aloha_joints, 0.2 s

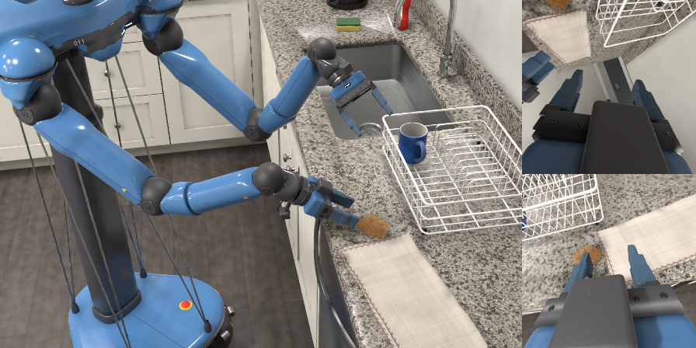R joints -21 44 73 20 -61 -21, 764 120 1060, 64 57 -52, 66 -75 0, 59. L joints 17 43 108 23 -97 130, 705 313 1194, 81 -16 -56, 48 73 49, 81. Torso joints 637. Camera 1419 -993 2138, -51 62 -60, 79 62 -4
[0.294, 0.750, 1.879, 0.408, -1.699, 2.274, 0.86, -0.369, 0.769, 1.270, 0.350, -1.068, -0.363, 0.63, 0.637]

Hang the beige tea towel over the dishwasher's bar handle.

[0.249, 0.743, 1.811, 0.340, -1.652, 1.994, 0.82, -0.322, 0.869, 1.028, 0.428, -1.133, -0.547, 0.50, 0.637]
